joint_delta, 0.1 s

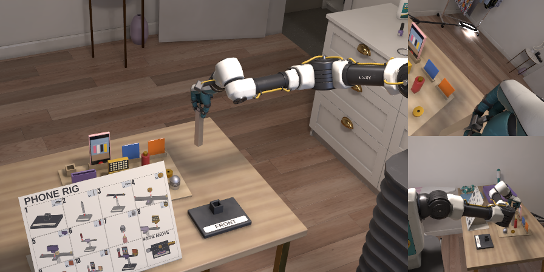R joints 4 67 83 30 -83 80, 365 -704 272, 1 0 -100, 10 -99 0, 6, tips 16 31 124, 16 59 125, 6 45 63, -10 43 56, -22 41 51. Torso joints 454. Base. Camera 1329 673 1373, -47 -66 -58, -83 55 5

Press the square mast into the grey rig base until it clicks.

R501499500499499499494t505532486i505469484m500499500r500499500l500500500 B485498505
